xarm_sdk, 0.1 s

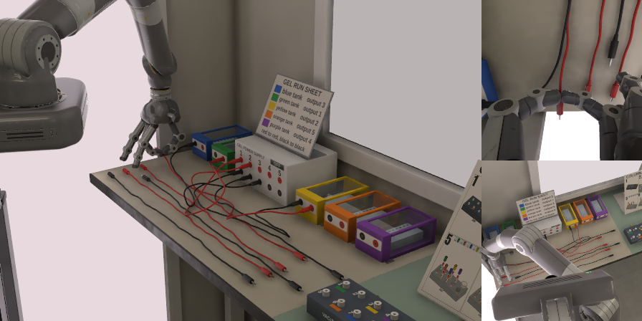R 335 554 820, -4 -2 -100, -91 -41 4, 0, tips 0 -13 158, 30 97 175, 0 8 160, -30 108 170. Base. Camera 293 -1493 1590, 13 92 -36, 99 -14 -1
arm.set_servo_cartesian([335.2, 554.0, 820.0, 177.5, -0.2, -65.7])
arm.set_gripper_position(0)
arm.move_thumb(0.0, -13.3, 157.6)
arm.move_index(30.3, 97.4, 174.9)
arm.move_middle(0.0, 7.9, 160.1)
arm.move_ring(-30.3, 108.3, 169.6)
base.move(0.0, 0.0, 0.0)

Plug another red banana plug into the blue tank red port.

arm.set_servo_cartesian([342.7, 542.8, 831.7, 174.8, -0.4, -71.7])
arm.move_thumb(0.0, -7.6, 154.5)
arm.move_index(30.3, 94.9, 176.0)
arm.move_middle(0.0, -2.1, 154.1)
arm.move_ring(-30.3, 101.3, 173.6)
base.move(0.1, 0.0, 0.0)
